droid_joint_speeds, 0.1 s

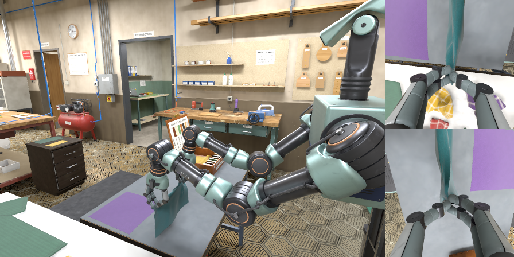R joints 41 -15 73 -8 -105 6, 639 -109 978, 18 8 -98, 98 -2 17, 0, tips 0 -6 143, 12 5 145, -12 2 144. L joints 42 -14 72 -7 -104 5, 644 107 978, 18 -9 -98, -98 2 -18, 0, tips 0 8 143, 12 -4 145, -12 -5 145. Torso joints 766. Base. Camera 212 711 1458, 40 -88 -24, -91 -41 0

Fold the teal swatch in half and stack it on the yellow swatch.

[0.11, -0.01, -0.01, 0.00, -0.10, 0.01, 1.00, 0.000, 0.000, 0.000, 0.000, 0.000, 0.000, 0.000, 0.000, 0.000, 0.11, -0.01, 0.00, 0.00, -0.11, 0.02, 1.00, 0.000, 0.000, 0.000, 0.000, 0.000, 0.000, 0.000, 0.000, 0.000, 0.000, 0.000, 0.000, 0.00]
